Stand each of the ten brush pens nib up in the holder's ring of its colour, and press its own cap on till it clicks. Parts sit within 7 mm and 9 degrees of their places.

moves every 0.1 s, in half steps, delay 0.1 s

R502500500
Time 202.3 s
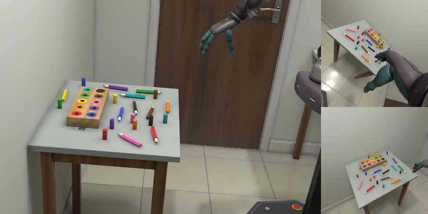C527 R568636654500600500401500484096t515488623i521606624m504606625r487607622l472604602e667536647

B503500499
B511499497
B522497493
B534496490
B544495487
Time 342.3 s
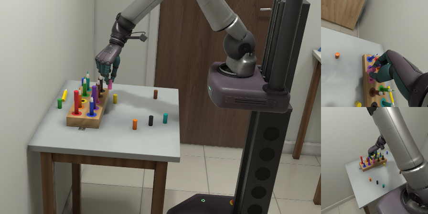C527 R461661630500600500448500414004t515533625i516560626m507544564r490541557l478541552e525554614

R433478539
R457496525r500501499l500500499
R479508511
R493512505
R500510502
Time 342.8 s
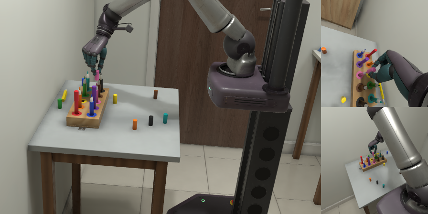C527 R451660635500600500448500414004t515533625i516560626m507545563r490542556l478542551e520558616

hold
R502502502
hold
hold
R502514502496500503500
R502528502494500503500
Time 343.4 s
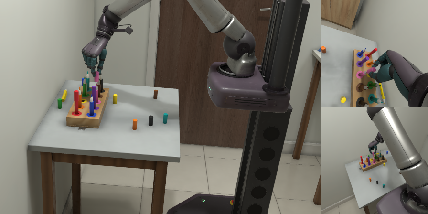C527 R451661635500600500448500414004t515533625i516560626m507545563r490542556l478542551e519559616

R502542502494500503500
R500544502
R502538502
R502530502t500507498i501492498r500501500
Rt500502499i500497499
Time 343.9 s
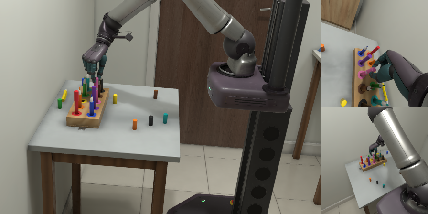C527 R451669635499600498448497414004t515533625i516560626m507545563r490542556l478542551e515563619

R502504500t500499500i500501500r500499500
R502490500t500497500i499503500r500499500
R502478500t500495500i499505500
R499466494t500494500i499507499m500498503r500499504l500499504
R494462487t500496500i500504500m500499504l500499503
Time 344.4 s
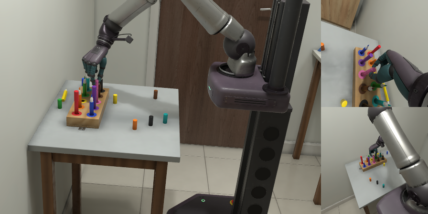C527 R451669635499600497448497414009t515530625i515563626m507545563r490542556l478542551e516563618

R488472478t500499500i500502500m500499508r500499507l501498506
R486488474l500500503
R491506481m499500503r500500504l500500503
R496516490m499500502l500500502
R500520498m499500502r500500502
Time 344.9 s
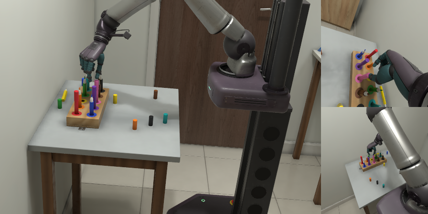C527 R449665631499600498448497414013t515527625i515567626m506543571r490541564l478540557e517561616

R502520500m500500502l501499502
R502520500m500500502
Rm500500502r500500501
Rt501499500
hold
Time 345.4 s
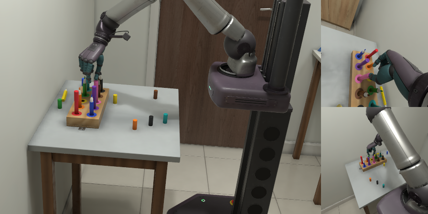C527 R449666631499600498448498415012t515528623i515567626m506543574r490540566l479539559e516562616

hold
Rt501498501
R504512499
R502500502500500500500t501498502
R503490504502500498500
R503482504
R514476500500498500500t500499501
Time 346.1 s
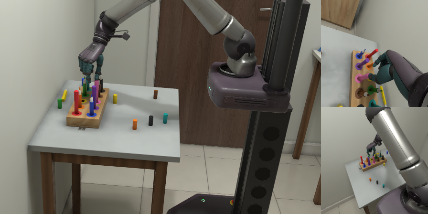C527 R448665631500600499448500414014t516526625i515567626m506543574r490540566l479539559e517562615

R535472493500496500500t499501500
R566478482500492500500t499499499i500501499
R603486470500488500500
R632500461502484500500i500501500
R649512457502480500500
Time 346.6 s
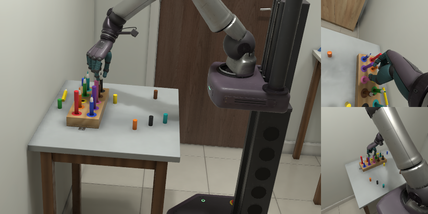C527 R459661628500600499452499412015t515525625i515568625m506543574r490540566l479539559e523556614

R657532453502480498500
R659556453502480498500
R657578453500480498500
R653594454500480498500
R634596461500482498500
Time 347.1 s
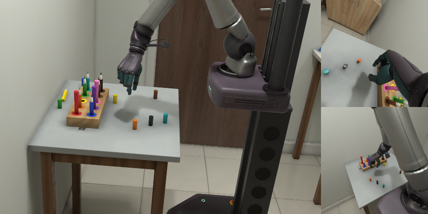C527 R493673618500600501466501406016t515525624i515568626m506543574r490540566l479539559e533547612

R603590472502486500500
R566570484
R535548492
R516526498500498500500
R506512499
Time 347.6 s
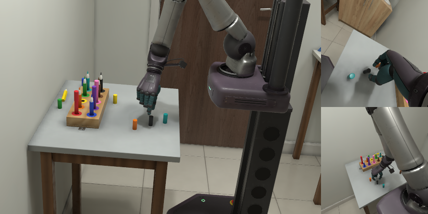C527 R507687614500600502472502404016t515525624i515568626m506543574r490540566l479539559e526553612

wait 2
R502500502
hold
R502502502
R502514502498500500500
R502528500t500505500i500494500
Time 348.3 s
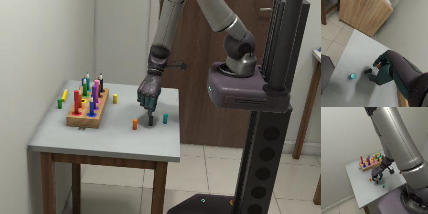C527 R507687614500600501472501404016t515525624i515568626m506543574r490540566l479539559e525554612

R502536500
R500534500498500500500t500505500i500494500
R502524500t500505500i500493500
Rt500504500i501494500
Rt500504500i501493500
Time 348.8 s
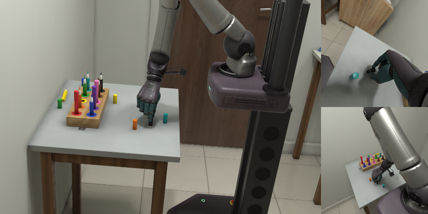C527 R507694613500600500472500404005t515531625i515560626m506543574r490540566l479539559e519560613

Ri501496498
Rt501507498i501492497m500500498r500500498l500500499
R502500502t501510497i501491496m500500497r500500497l501500497
R502494502t501511496i501490497
R501484504t501510497m500500497r500500497
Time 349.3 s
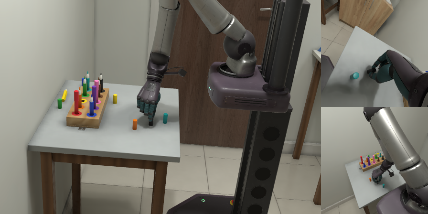C527 R507694613500600500472500404004t515532624i516558625m506543572r490540563l479539557e519560613

R490462512m500500497r500500497l500500498
R477438524m500500497l500500498
R450418544m500500497r500500497l500500498
R429406566m500500497r500500497l500501498
R410400585e528474514
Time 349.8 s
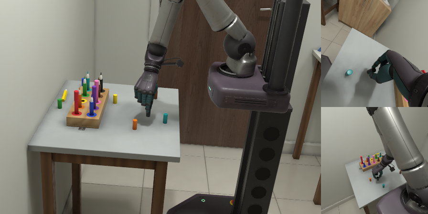C527 R501682619500600500472500404004t515532624i516559626m506544568r491540560l479539554e527552614

R399398595m500500497r500501497l500501498
R394400599
R394404599
R394422601t502510498m500501498r499501499l500501499
R394442601
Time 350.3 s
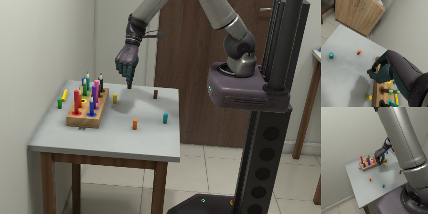C527 R479662638500600500472500404004t515532624i516559626m506544565r490541557l479541552e527551619

R394466601
R394484599m500500499r500502499
R399494593
R408500585
R431506563
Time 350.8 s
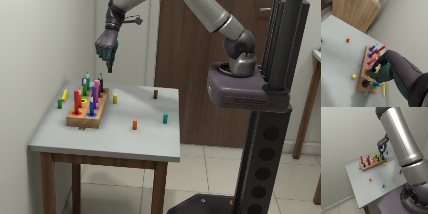C527 R460658656501600500472500404005t515532625i516559626m506545563r490543556l478541551e517561627

R456512543
R477512522
R491510509
R498506502
hold
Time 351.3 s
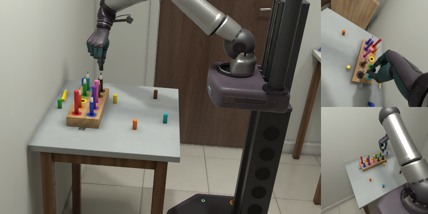C527 R452660663501600500472500404005t515532625i516559626m506545563r490543556l478541551e511570634

hold
hold
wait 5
R502512498498500500500
R502526498496500501500
R502538498
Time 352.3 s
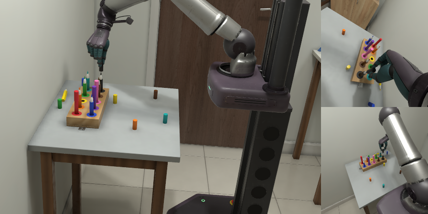C527 R452662663500600500472500404005t515532625i516559626m506545563r490543556l478541551e510570635

R502542500
R502538500498500500500
R502530498t501508498i501493498
Rt500503499i500498499
R502504500t500499500i500501500
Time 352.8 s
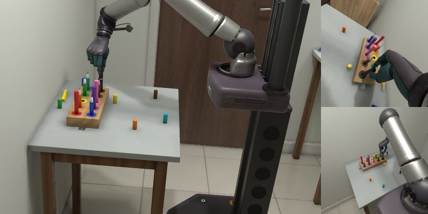C527 R452669663500600498472498404005t515532625i516559626m506545563r490543556l478541551e508574636

R502490500t500497500i500503500
R502478500t500495500i499505500
R501468492t500494499i499508499m500498503r500498504l500499502
R498464484t500497500i499505500m500499507r500499503l500498505
R496474474t500499500m500500506r500498507l500499504
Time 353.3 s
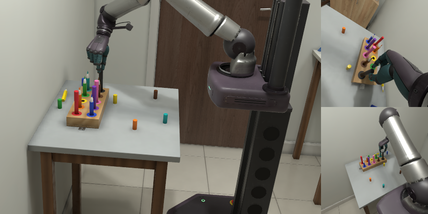C527 R452666662500600498472498404014t515526624i515567625m506543566r490542558l478540553e509572635

R496488472t500501500m500500504r500500504
R497506478m500500502r500499503l501500502
R498516488t500501500m500500502r500500502
R499520496m500500502l500500502
R502518500m500500502r500500502l500500502
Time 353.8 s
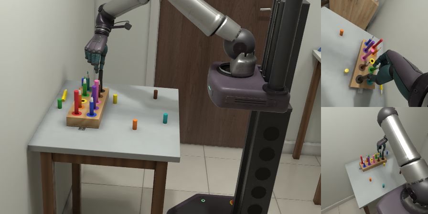C527 R451665658500600498472498404013t515528624i515567626m507543571r490541563l479540557e509572633

R502518500m500500502r500500502
R502518500m500500502
Rm500500502r500499501l500500501
Rt499498501m500500502r500499501
hold
Rl501499501
R502512500t498497501
R502500502502500500500
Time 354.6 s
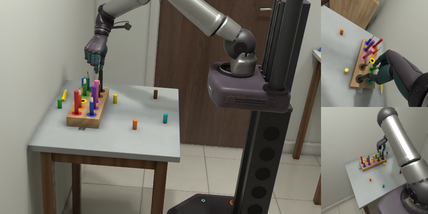C527 R451666658500600499472499404011t516528624i515567626m507543574r490540566l479539560e509572633

R502494502
hold
R517494505500500500500
R538496512
R570496521t501499500i501501500
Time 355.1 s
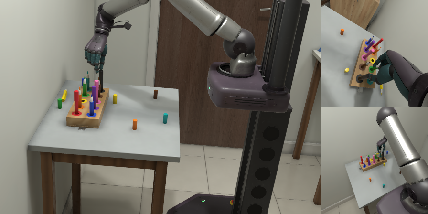C527 R452665659501600500472500404014t514526625i515567626m507543574r490540566l479539560e510570632

R606500532i500501499
R634504540
R652514543i500501500
R659530544502500500500
R661550546
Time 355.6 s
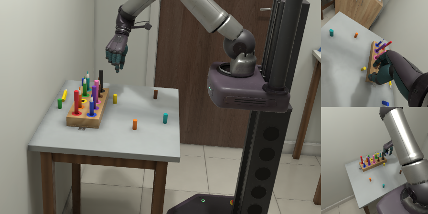C527 R478667666500600500472500404016t515525625i515569626m507543574r490540566l479539560e516562634

R659566546
R657578544
R637580537
R606576528
R570560518
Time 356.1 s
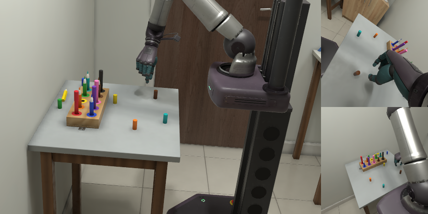C527 R505680674500600501472501404016t515525625i515569626m507543574r490540566l479539560e517563642

R536540509
R517522503
hold
hold
hold
